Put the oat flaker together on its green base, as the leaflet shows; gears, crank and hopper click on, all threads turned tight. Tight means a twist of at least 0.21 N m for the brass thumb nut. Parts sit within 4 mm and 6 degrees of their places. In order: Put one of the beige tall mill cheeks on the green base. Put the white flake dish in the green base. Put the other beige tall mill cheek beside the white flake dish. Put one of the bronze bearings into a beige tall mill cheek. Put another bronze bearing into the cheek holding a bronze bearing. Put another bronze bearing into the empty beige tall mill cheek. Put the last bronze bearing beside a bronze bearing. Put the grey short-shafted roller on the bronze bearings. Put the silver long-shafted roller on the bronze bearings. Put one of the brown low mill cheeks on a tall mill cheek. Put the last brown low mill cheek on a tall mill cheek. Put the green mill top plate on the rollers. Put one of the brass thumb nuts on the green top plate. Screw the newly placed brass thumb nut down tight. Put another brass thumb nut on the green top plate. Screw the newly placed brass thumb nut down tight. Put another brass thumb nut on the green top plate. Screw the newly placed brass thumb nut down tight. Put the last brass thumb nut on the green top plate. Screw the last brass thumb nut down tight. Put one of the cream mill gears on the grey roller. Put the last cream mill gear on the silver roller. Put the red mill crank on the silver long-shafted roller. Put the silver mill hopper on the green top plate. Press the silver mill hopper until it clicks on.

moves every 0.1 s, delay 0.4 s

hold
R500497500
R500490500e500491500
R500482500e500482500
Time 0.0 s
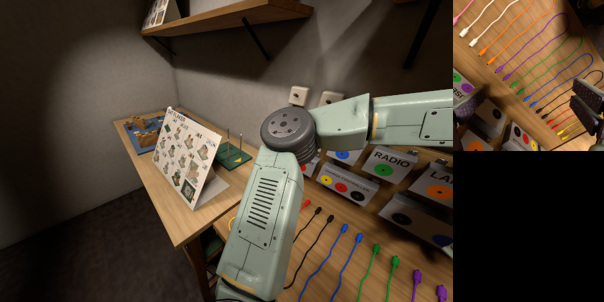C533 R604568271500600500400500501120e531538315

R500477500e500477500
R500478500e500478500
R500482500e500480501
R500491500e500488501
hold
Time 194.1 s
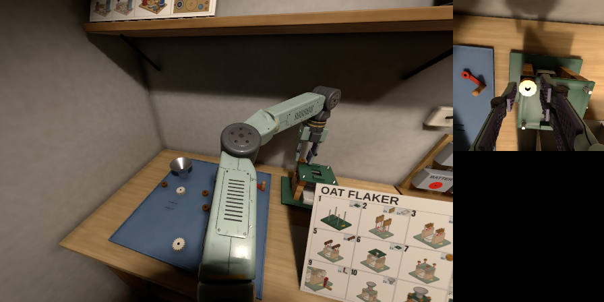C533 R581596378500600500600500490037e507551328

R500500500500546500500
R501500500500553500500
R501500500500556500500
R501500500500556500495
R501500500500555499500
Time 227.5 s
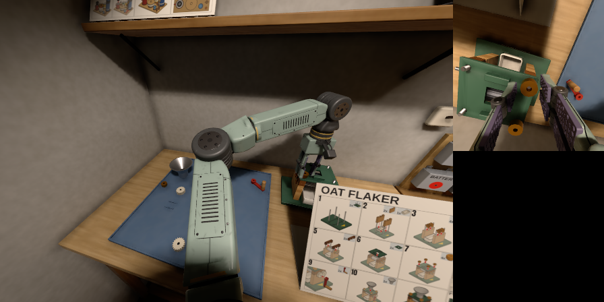C533 R575596356500600500400500490036e491555329

R500500500500444500500
R500499500500443500500e500499499
R500499500500444500500
R500500500500444500500e500505502
R500500500500444500500
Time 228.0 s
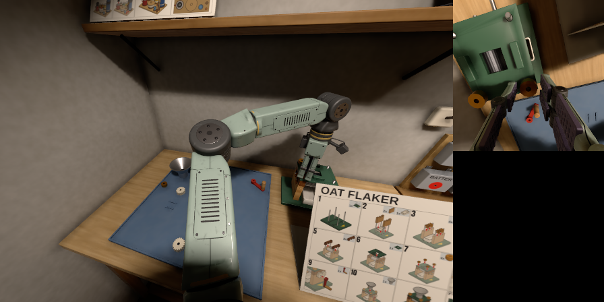C533 R574596356500600500456500410036e490548326

R500501500500444500500e498499499
R500500500500444500500e499502501
R500500500500444500500
R500500500500443500500e500501500
R500500500500443500500e500502501
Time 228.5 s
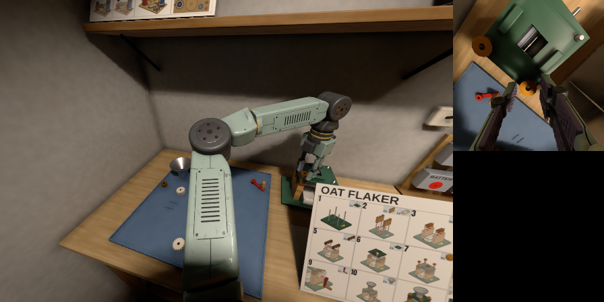C533 R574596356500600500555500417036e490547326

R500500500500443500500
R500500500500443500500e500500500
R500500500500443500500e500502500
R500500500500443500500e500505502
R500500500500443500500e500502501
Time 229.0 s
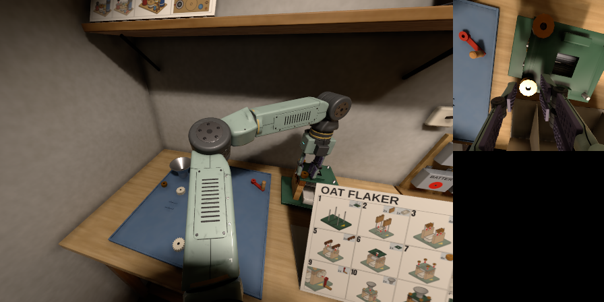C533 R574596356500600500600500503036e490548326

R500500500500448500500
R500500500500455500500
R500499500500473500500
hold
hold
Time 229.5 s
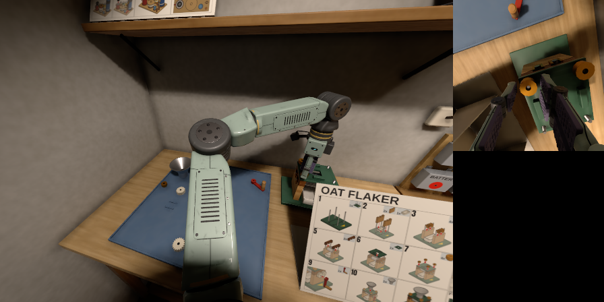C533 R574596356500600500549500587036e490548326

hold
R500501500500518500480
R501501500500536500500
R501501500500548500500
R500500500500552500500
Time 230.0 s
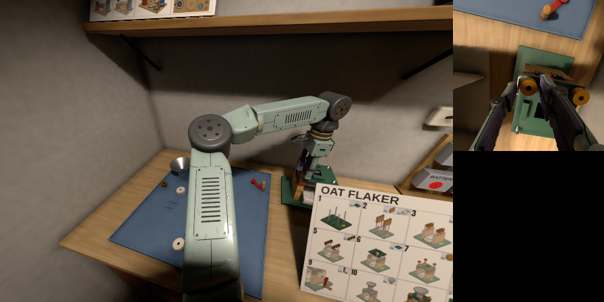C533 R574595356500600500508500600036e490545325

R500500501500554500500e501515506
R500500501500554500500
R500500501500555500500
R500500501500552500500
R501500501500541500500
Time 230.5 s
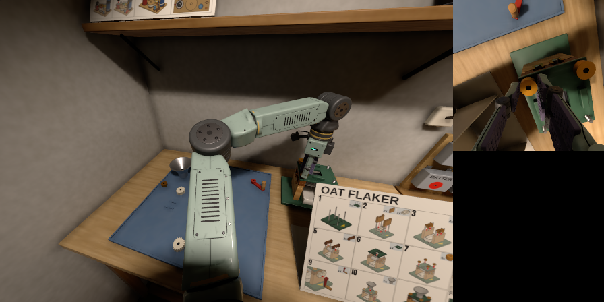C533 R574596356500600500565500576027e490549327

R501500501500527500500
R501500501500519499500
R501500501500517499500
R501500501500517499500
R501500501501520499500
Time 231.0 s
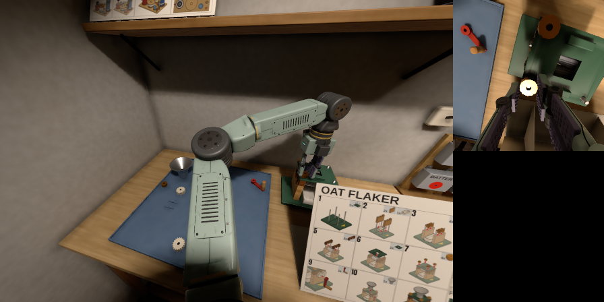C533 R574596356499600500600501495026e491555329

R501500501500533499500
R501500501500546499500e499496499
R502500501500553499500
R502500501500555499500
R502500501500555499500
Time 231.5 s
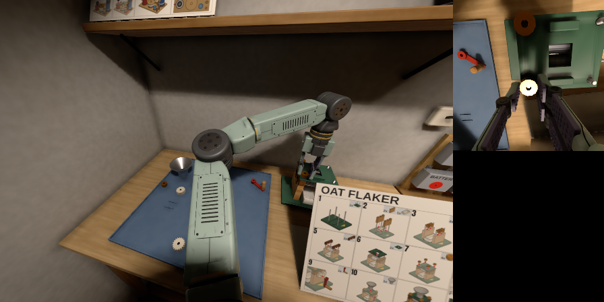C533 R574596356499600500592500461026e491557330

R502500500500555499500e499497499
R502500500500554499500
R502500500500556499500
R502500500499555499500e500500500
R502500500499554500500e500495498
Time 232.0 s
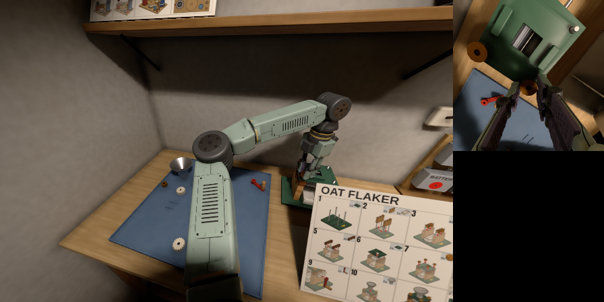C533 R574596356499600500525500403026e491558330

R501500499500549500500
R501499499500545500500
R501499499499538500500
R501499499499532500500e500497499
R501499499499530500500e499491497
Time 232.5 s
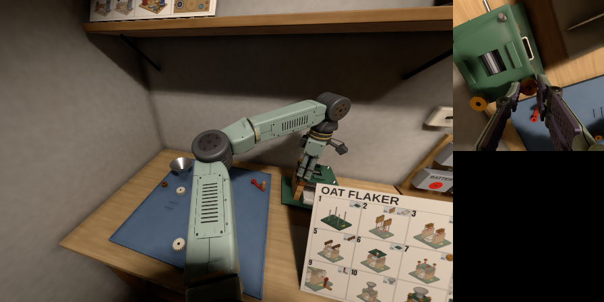C533 R574596357500600500433500426026e491557330

R501499499500528500500
R501499499500521500500
R501499499500513500500
R501499499500510500500
R500499499500510500500
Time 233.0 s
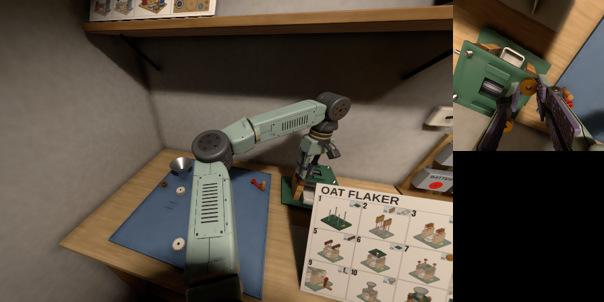C533 R574596357500600500401500484026e491556330

R500499499500510500500
R500499499500511500500
R500499499500517500500
R500499499500524500500
R500499499500528500500e501499500
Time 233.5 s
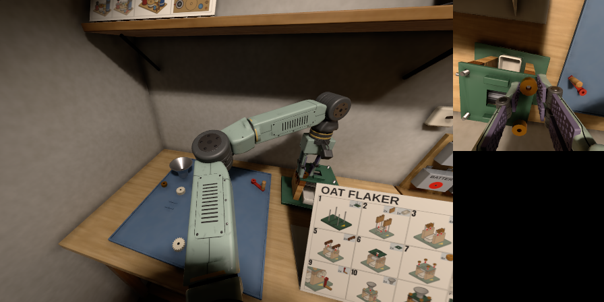C533 R574596357500600500401500512026e491557330

R500499499500528500500e500492498
R500499499500529500500
R500500500500493500500e501503501
hold
hold
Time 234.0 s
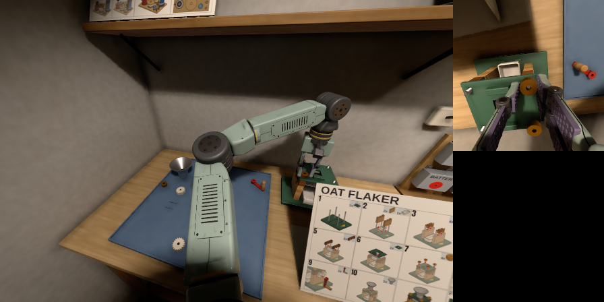C533 R574596357500600500411500545026e491558330

hold
hold
R500500500500506500500
R500500500500511500500
R500500500500512500500
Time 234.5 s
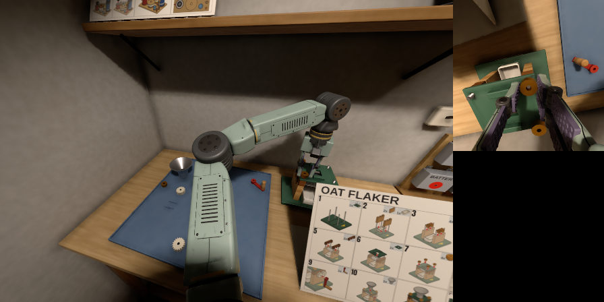C533 R574596357500600500413500549026e491558330

R500500500500511500500
hold
R500500500500503500500
hold
hold
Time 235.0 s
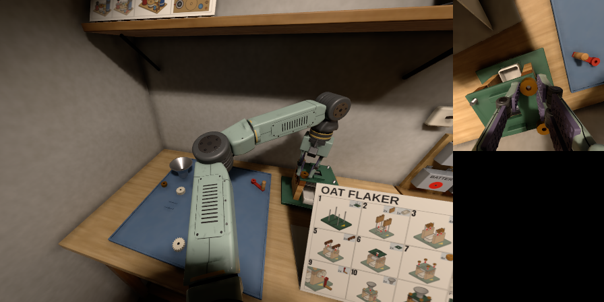C533 R574596357500600500420500560026e491558330

R500500500500503500500
R500500500500504500500
R500500500500504500500
R500500500500504500500
hold
hold
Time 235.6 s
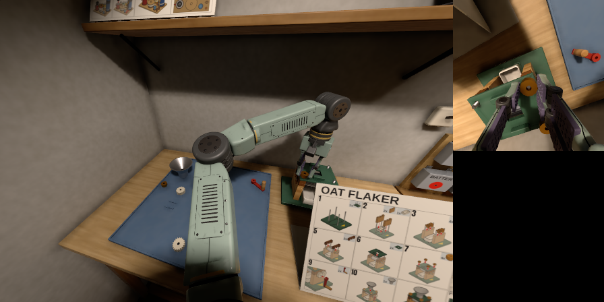C533 R574596357500600500423500564026e491559330

R500500501500501500512
hold
R500500500
hold
R500498500
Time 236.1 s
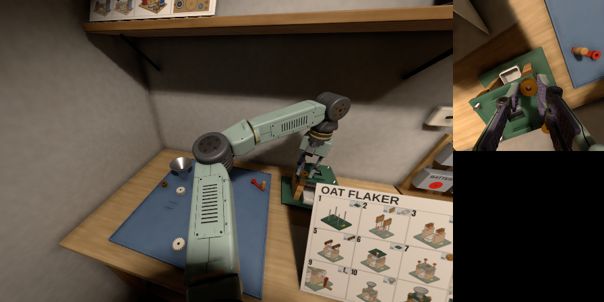C533 R574596356501600500425500567026e491559330

R497490500
R492481499500498500500
R478482497501490500500
R465488495500482500503
R454495494500475500500
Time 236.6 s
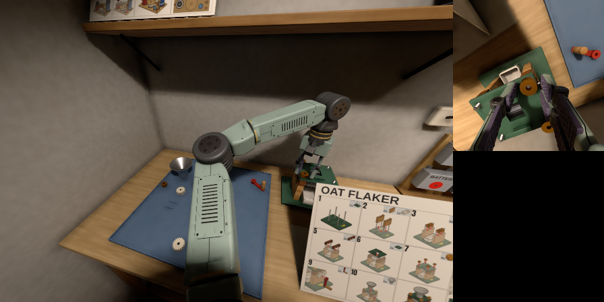C533 R574595357500600500426500567038e491559330

R450500493500472500500
R448504492499471501500
R447507493499471500500
R449509493499472500500
R448510493499471500500
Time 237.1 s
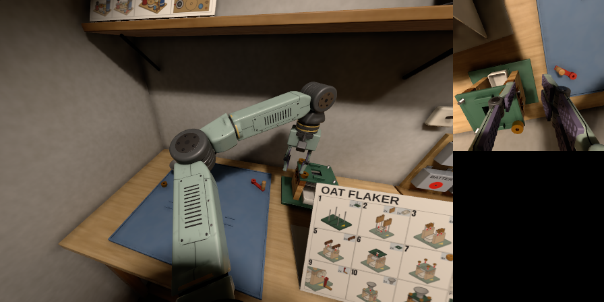C533 R558589354501600501410500544041e479555327

R448511493499471501503
R449512493499472501500
R450513493499472500500
R451514493499472500500
R449515493500471501500
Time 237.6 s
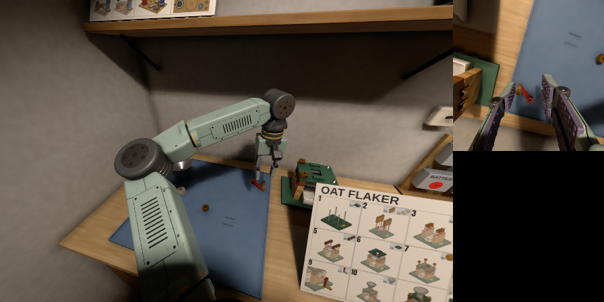C533 R531593351501600501400501492041e453556316

R450516493500472501500
R450518493499471500500
R451520493499471500500
R456522494500473501500
R460523495500475501500
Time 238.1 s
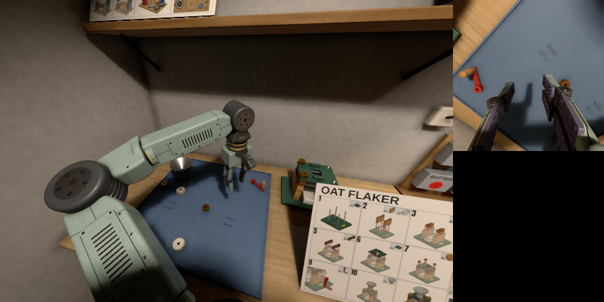C533 R502601347500600501420500440044e430559296

R471521496500483500500
R482519498500491500500
R493511499
hold
hold
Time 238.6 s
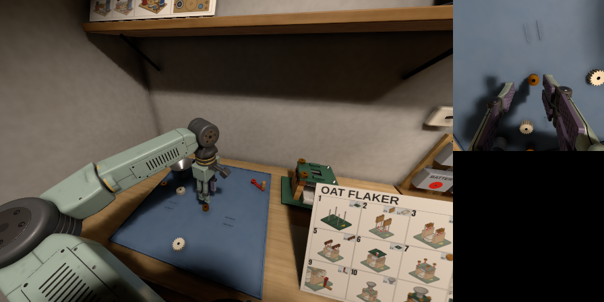C533 R481612344500600500453500412044e420563281

hold
hold
R500509500
R500518500
R500525500
R501526500
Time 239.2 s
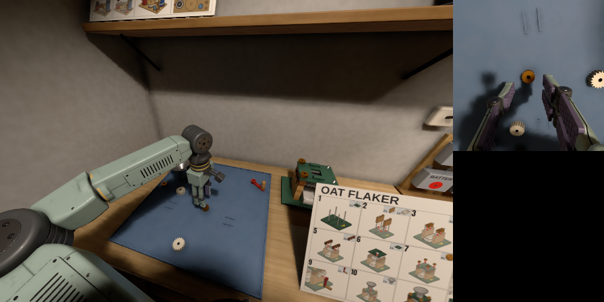C533 R478615343500600500457500410044e417566277

R501523500
R500517500
R500509500
hold
hold
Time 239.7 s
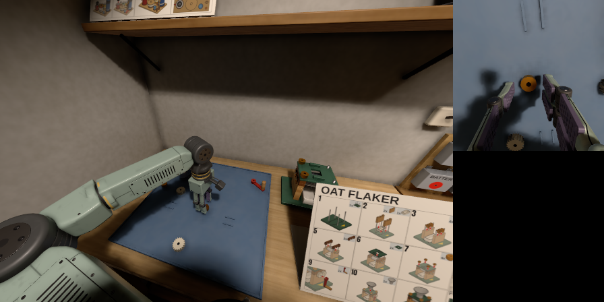C533 R478626343500600500457500410044e417570278

R500499500500500500477
hold
hold
hold
hold
hold
